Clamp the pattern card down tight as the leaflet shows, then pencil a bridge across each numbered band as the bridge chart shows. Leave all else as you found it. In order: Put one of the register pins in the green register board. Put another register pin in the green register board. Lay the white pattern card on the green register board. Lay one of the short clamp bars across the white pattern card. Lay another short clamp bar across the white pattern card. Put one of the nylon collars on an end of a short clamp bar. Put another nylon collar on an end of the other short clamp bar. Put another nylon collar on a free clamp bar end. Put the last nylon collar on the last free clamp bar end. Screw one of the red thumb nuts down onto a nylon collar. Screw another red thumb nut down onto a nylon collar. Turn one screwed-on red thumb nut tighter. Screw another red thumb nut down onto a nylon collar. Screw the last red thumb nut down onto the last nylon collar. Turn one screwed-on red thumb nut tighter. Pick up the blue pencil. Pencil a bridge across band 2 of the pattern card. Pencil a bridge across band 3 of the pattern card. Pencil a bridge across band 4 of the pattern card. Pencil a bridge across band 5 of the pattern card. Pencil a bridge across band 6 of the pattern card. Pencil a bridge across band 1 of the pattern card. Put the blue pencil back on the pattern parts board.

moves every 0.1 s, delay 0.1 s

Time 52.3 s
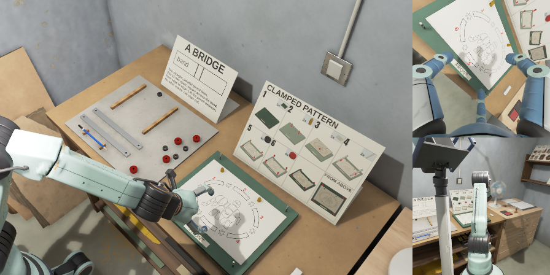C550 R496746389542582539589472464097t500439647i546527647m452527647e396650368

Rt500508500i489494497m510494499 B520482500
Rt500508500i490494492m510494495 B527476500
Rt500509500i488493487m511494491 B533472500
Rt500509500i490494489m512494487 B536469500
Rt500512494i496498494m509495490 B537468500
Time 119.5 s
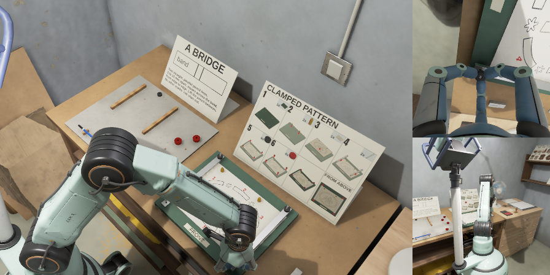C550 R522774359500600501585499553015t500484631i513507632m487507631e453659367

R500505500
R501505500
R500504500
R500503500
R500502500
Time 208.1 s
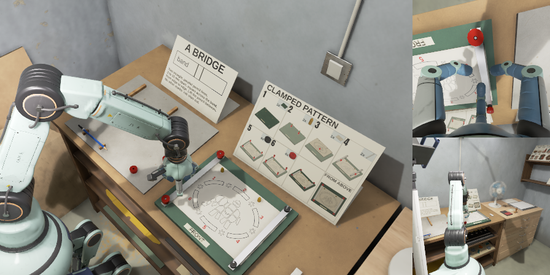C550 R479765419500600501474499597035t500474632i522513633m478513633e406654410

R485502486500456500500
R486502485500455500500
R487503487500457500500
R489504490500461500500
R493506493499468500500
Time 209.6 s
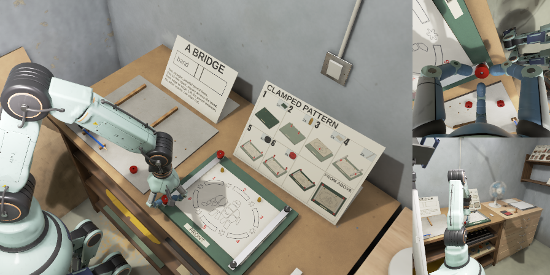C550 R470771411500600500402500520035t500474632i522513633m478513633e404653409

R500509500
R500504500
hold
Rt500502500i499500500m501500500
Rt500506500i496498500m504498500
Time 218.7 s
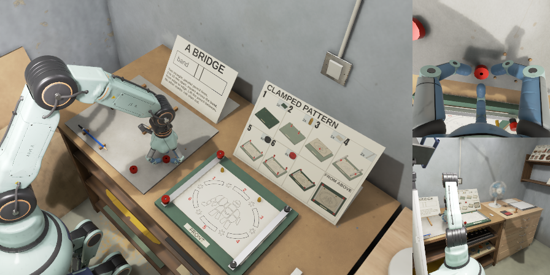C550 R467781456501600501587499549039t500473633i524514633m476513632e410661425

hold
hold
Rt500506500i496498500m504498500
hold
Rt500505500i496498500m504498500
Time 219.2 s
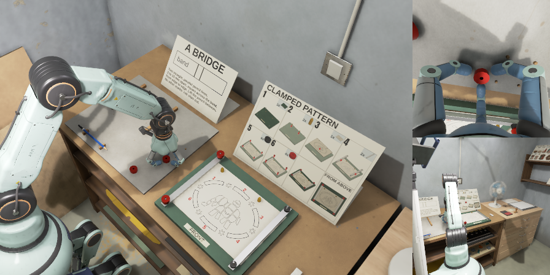C550 R467782456501600500587499549037t500474633i523513633m476513632e410661425

Rt500503500i496498500m504498500
Rt500502500i496498500m504498500
Rt500503500i496498500m504498500
Rt500503500i496497500m504498500
Rt500500499i498499499m502499499
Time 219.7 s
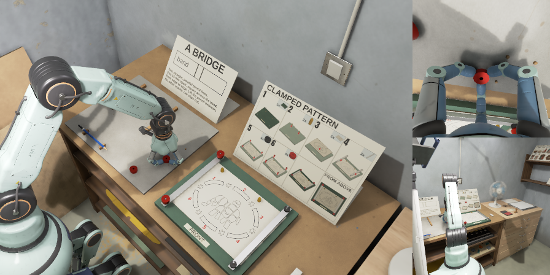C550 R467782456501600500587499549024t500481633i517510633m483510633e410661425

Rt500502498i495497497m504497497
Rt500504496i492495494m507496495
Rt500505497m508496495
hold
Rm507497496
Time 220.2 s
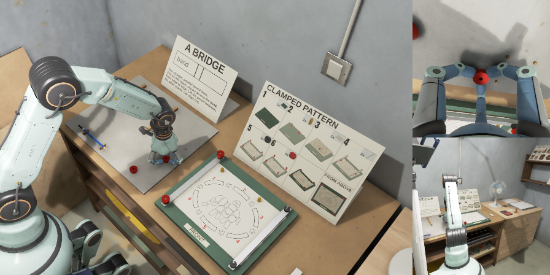C550 R467782456501600500587499549022t500480632i516509632m484509632e410661425

hold
hold
R500487500500494500500
R501474497500486500500
R507463487500477500500
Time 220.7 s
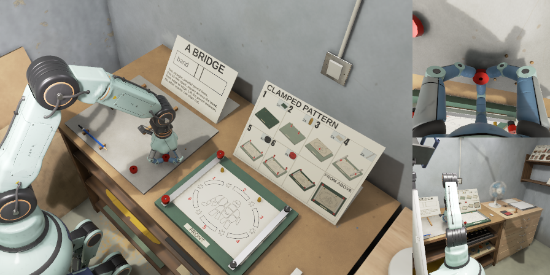C550 R467777455501600500582499557022t500480632i516509632m484509632e408659423

R515458475500469501500
R524468460500466501500
R530483448500466500500
R533492442500467500500
R533495440500468500500m506496496
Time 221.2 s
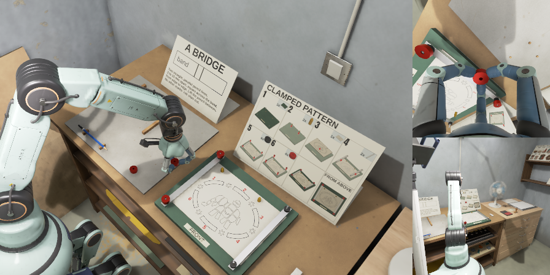C550 R480762433500600501534499594022t500480632i516509632m484509632e407656414

R533497441499469500500
R534498439499468500500
R534500440499468500500
R534501439499468499500
R534503440500469499500
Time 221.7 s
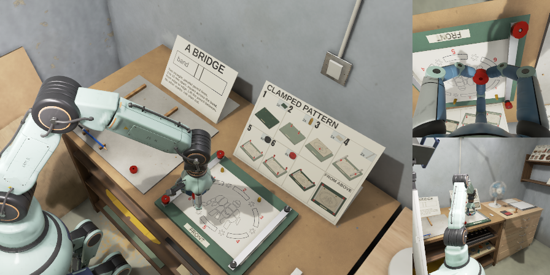C550 R498761400499600500476499597022t500480632i516509632m484509631e420662404

R534504440500468499500
R534506440499468499500
R533506441499469499500
R531506444499471499500
R528507450500473499500
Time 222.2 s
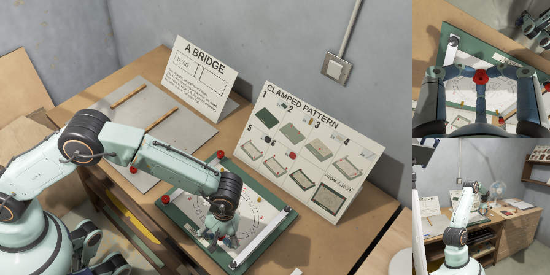C550 R515763369499600500427499568022t500480632i516509632m484509631e436676389

R520511466500479499500
R511513482499485499500
R505509493499492499500
hold
Ri494495496
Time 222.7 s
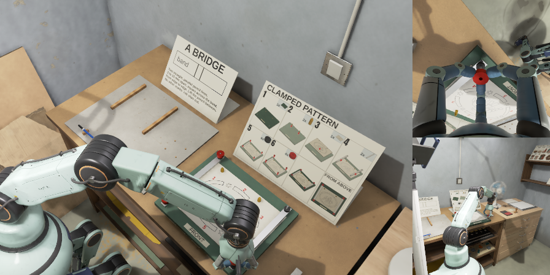C550 R521768358500600500413500549022t500480632i516509632m484509631e441684383

hold
hold
R500502501
R500504502
R499506502500500499500
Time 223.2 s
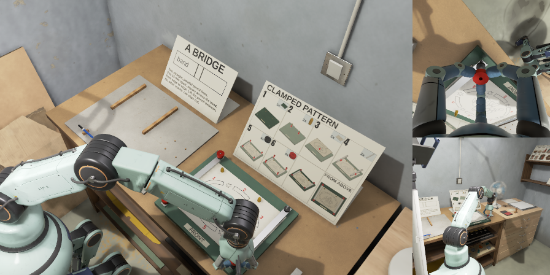C550 R521769359500600499413500549022t500480632i516509632m484509631e441684383

R499506501
R500505500
R500505500
R500506500t500505497m505496497
R500505500
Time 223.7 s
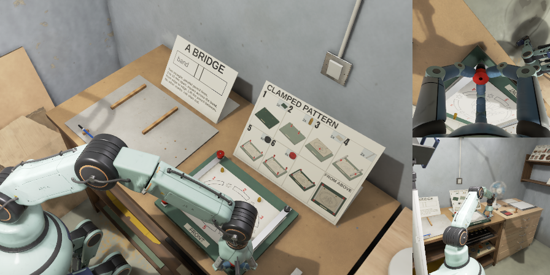C550 R521772359501600499413501549022t500480632i517509632m484509631e441684383

R500505500
hold
hold
hold
R501501500500524500500
R501501500500549500500
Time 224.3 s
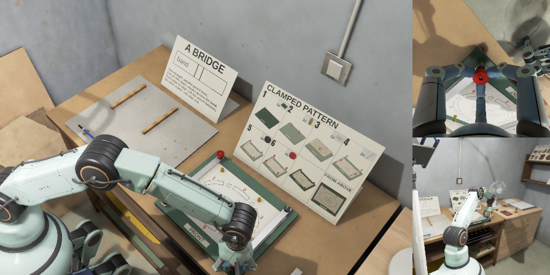C550 R521773359501600499415501553022t500480632i517509632m484509631e442684383

R501501500500558501500i493495496m506495496
R501501500500560501500
R501501500500560500500
R500501499500560500500t500506497
R500501499501559500500
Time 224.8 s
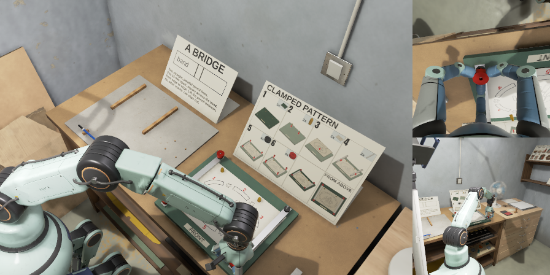C550 R522773359500600500508500600022t500480632i517508632m484508631e442685383

R500501499501559500500
R500501499500560500500
R499501499500560500500
R499501500501560500500
R499501500501560500500
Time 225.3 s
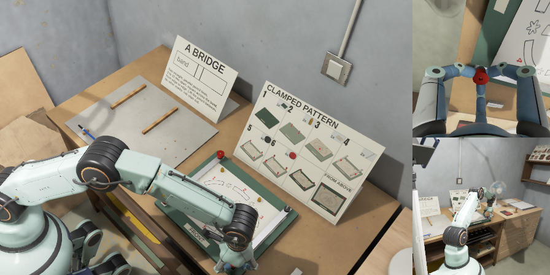C550 R522773359501600500593499536022t500481631i517509632m484509631e442685383

R499501500500559500500
R499501500500559500500
R499501500501560500500
R499501500501560500500
R499501501500560500500
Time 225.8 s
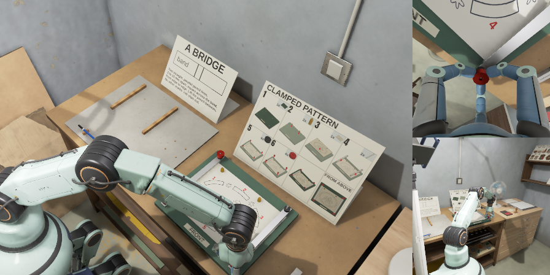C550 R521773358502600500573499432022t500481631i517509632m484509631e441684383

R500501501500559500500
R500501501500560500500
R500501501500560500500
R500501501500560500500
R500501501500560500500
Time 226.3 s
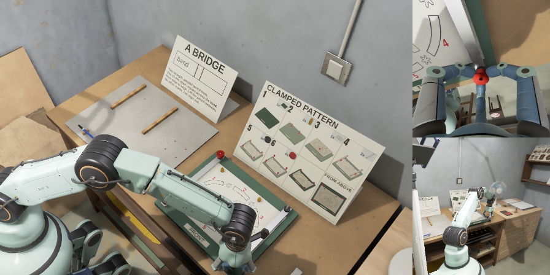C550 R521773359502600499470500404022t500481631i517508632m484509631e441684383

R500501501500559500500
R501501501500560500500t500504498i494497496m504496497
R501501501500560500500t500501499i498499499m502499499
R501501501500552500500t500499500i501500500m499500500
R501501501500510500500t500497500i503501500m498501500
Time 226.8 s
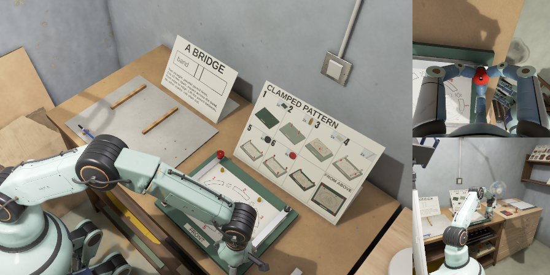C550 R521773359501600499401501483023t500480631i517509632m483509631e442684383

R500501500500466500500i502501500
R500500500500444500500
R500500500500440500500
R500500500500440500500m499501500
R500500499500439500500t500499501i501501501m499501501
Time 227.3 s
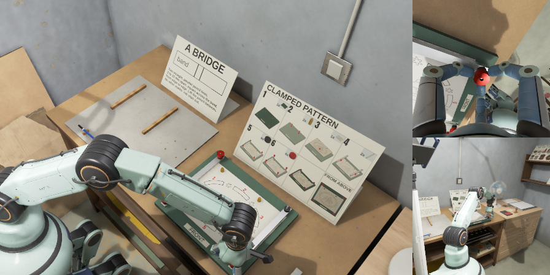C550 R521773359501600499435500424028t500478631i520510632m482510631e442684383

R500499499500440500500
R500500500500441500500i500501500
R501500500500441500500i500501500m499501500
R501500500500441500500m499501500
R500500499500440500500
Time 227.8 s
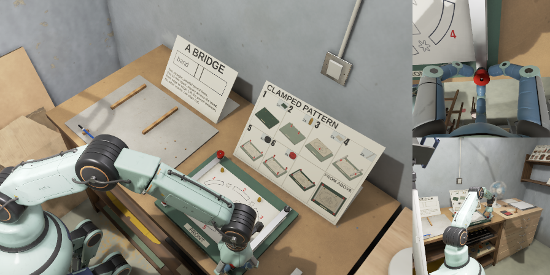C550 R521773359502600500541499409030t500477632i520511633m480511632e442684383

R500500499500441500500
R500500500500439500500
R500500500500440500500
R500500500500441500500
R501500500500441500500
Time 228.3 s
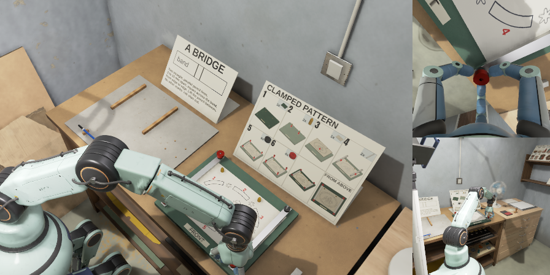C550 R521773359501600500600499497031t500477632i520512633m480512632e442685383

R501500501500440500500
R500500501500440500500
R500500500500440500500
R500500500499440500500
R500500501499441500500
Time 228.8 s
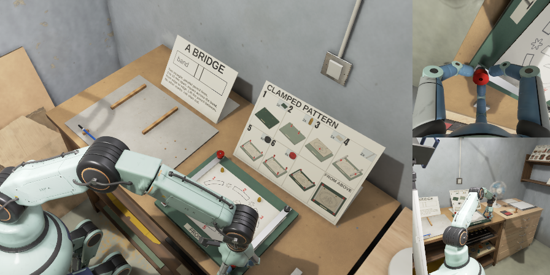C550 R522773359500600501546499589031t500477632i520512633m480512632e442685383

R499500501500441500500
R499500500500440500500
R500500500500441500500t500505500i496498500m504498500
R500500501500441500500
R500500500500444499500t500505500i496497500m504498500
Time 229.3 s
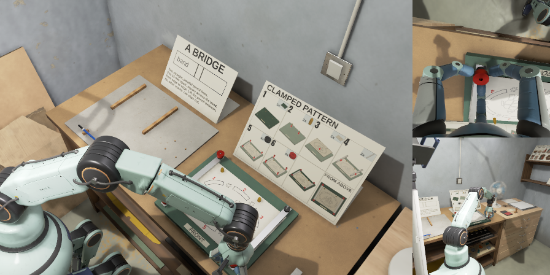C550 R521773359500600499440500580027t500479633i518511633m481511632e442685383

R500500500500465499500t500498500i500499500m504497500
Rt500499499i499499499m500499500
Rt500503498i495497497m503498498
Rt500506497i492495495m506497495
R500500500500504500500t500506497i491494494m507496495
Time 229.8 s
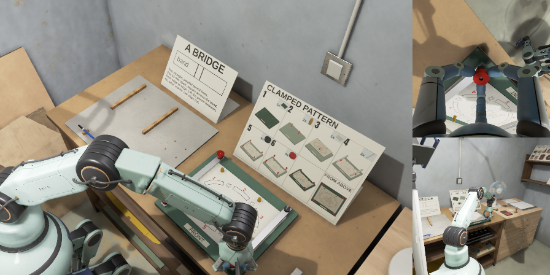C550 R521773359501600499413501549023t500480632i517511633m484509632e442685383

R500500500500525500500
R500500500500547500500
R501499500500558500500t500505497m507496496
R501499500500559501500t500506497
R500500499501559501500i491495495m507495496
